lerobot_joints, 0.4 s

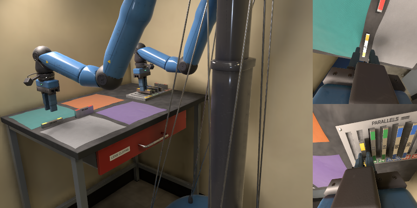R joints -1 15 94 0 -112 -1, 505 -206 851, -7 0 -100, 4 -100 0, 11. L joints 16 21 89 0 -110 -103, 539 346 876, 0 0 -100, -100 -5 0, 30. Torso joints 688. Base. Camera -507 885 1210, 62 -73 -29, -77 -64 -3
{"right_j1.pos": -1.3, "right_j2.pos": 14.5, "right_j3.pos": 93.7, "right_j4.pos": -0.2, "right_j5.pos": -112.2, "right_j6.pos": -0.8, "right_grip.pos": 12, "left_j1.pos": 16.0, "left_j2.pos": 21.1, "left_j3.pos": 88.9, "left_j4.pos": 0.2, "left_j5.pos": -109.9, "left_j6.pos": -103.3, "left_grip.pos": 32, "t1.pos": 688.0, "forward.pos": 0.0, "left.pos": 0.0, "turn_left.pos": 0.0}

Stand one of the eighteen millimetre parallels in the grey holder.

{"right_j1.pos": -1.7, "right_j2.pos": 17.2, "right_j3.pos": 88.2, "right_j4.pos": -0.1, "right_j5.pos": -109.4, "right_j6.pos": 1.0, "right_grip.pos": 0, "left_j1.pos": 16.0, "left_j2.pos": 21.1, "left_j3.pos": 88.9, "left_j4.pos": 0.2, "left_j5.pos": -109.9, "left_j6.pos": -103.3, "left_grip.pos": 32, "t1.pos": 688.0, "forward.pos": -0.1, "left.pos": 0.0, "turn_left.pos": 0.0}
